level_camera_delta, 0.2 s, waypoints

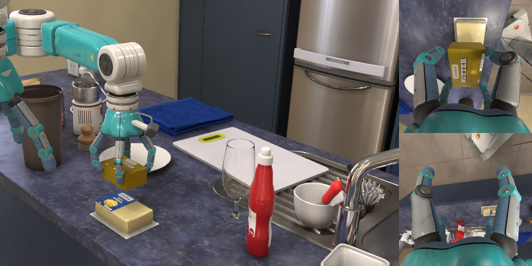R -246 265 573, 0 100 0, 13 0 99, 126, tips 0 -73 123, 72 0 123, 0 72 123, -72 0 123. L -135 437 915, -1 100 0, 0 0 -100, 77, tips 0 47 123, 42 0 123, 0 -44 123, -45 0 123. Camera 543, 1 36 93, 100 -4 0

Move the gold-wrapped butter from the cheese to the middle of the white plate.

R500500500500500500500 L498501546500500500485t500490499i485500498m500516498r517500498
